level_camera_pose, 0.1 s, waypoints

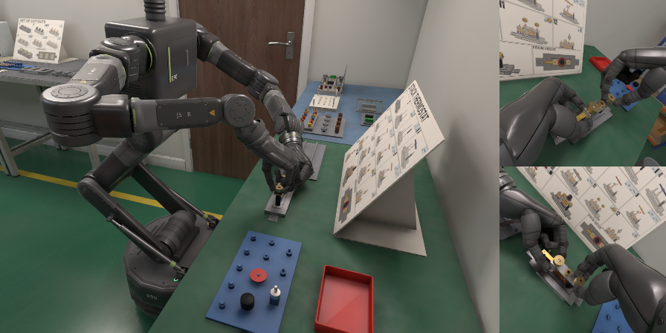R 76 423 643, -1 100 0, 100 1 -5, 12, tips 14 33 125, 24 59 126, 6 60 126, -10 40 65, -21 39 59. L 98 457 700, -55 47 -69, -78 0 62, 5, tips 15 -32 124, 16 -61 125, 7 -44 65, -10 -42 57, -21 -41 52. Base. Camera 491, 1 50 87, 100 -1 0
R519606411499600500600501495012t500500500i500500500m500500500r500500500l500500500 L525614425445547431422500562005t500500500i500500500m500500500r500500500l500500500 B500500500

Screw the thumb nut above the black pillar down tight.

R519606411500600500577500437000t501509498i499496498m500494498r500500496l501500496 L525614425444546431422500562000t501492498i501506498
